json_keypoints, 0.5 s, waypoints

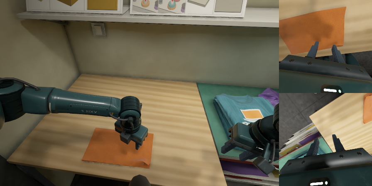R 323 -297 971, 15 8 -99, 38 92 13, 45. L 404 31 891, 6 1 -100, -51 -86 -4, 45. Base. Head 0 40. Camera 114 0 1393, 77 0 -64, 0 -100 0
{"right": {"points": [305.0, -306.2, 1089.2, 310.7, -326.6, 966.7, 335.2, -267.3, 975.1]}, "left": {"points": [397.1, 29.5, 1010.8, 387.8, 3.0, 889.7, 420.9, 58.4, 892.3]}, "base": [0.0, 0.0, 0.000], "head": [0.001, 0.698]}

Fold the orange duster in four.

{"right": {"points": [290.0, -343.5, 1107.0, 289.4, -364.4, 984.5, 329.6, -314.4, 992.8]}, "left": {"points": [411.5, -43.6, 965.5, 407.7, -69.0, 843.9, 423.0, -6.3, 847.5]}, "base": [0.0, -0.1, 0.000], "head": [0.000, 0.696]}
